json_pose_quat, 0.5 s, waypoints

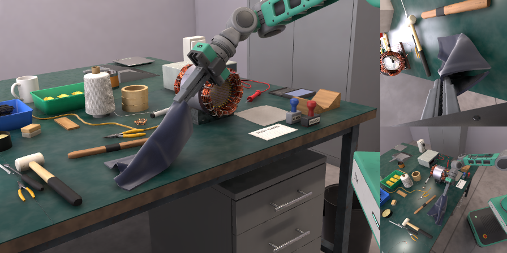R 580 -202 912, 55 55 -63, -45 -44 -78, 3. Camera 382 785 1194, 17 -93 -33, -99 -16 -5
{"arm": {"position": [0.580, -0.202, 0.912], "rotation": [0.397, -0.834, 0.347, -0.164], "gripper": 0.003}}

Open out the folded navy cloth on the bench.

{"arm": {"position": [0.557, -0.223, 0.894], "rotation": [0.392, -0.836, 0.349, -0.160], "gripper": 0.000}}
